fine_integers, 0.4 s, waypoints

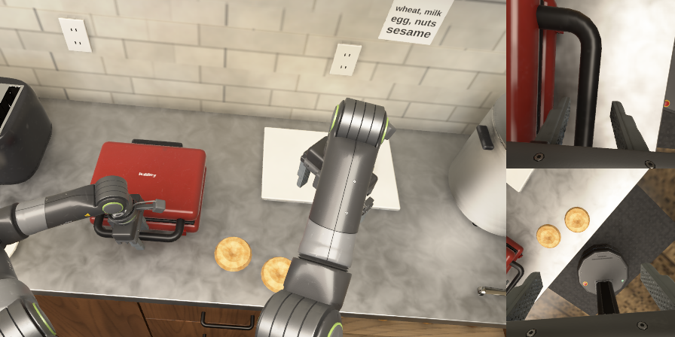R 608 75 466, 0 0 -100, 0 -100 0, 110. L 390 412 95, 14 -11 -98, -71 -71 -3, 44. Camera 197 -105 1137, 43 39 -81, 74 -67 8
60826,7520,46630,31391,-5,-46,11000,39021,41250,9503,28505,-11881,2706,4441

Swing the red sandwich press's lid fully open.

60848,7527,46631,31390,-7,-49,11000,39677,41310,7530,28532,-11896,2690,4441
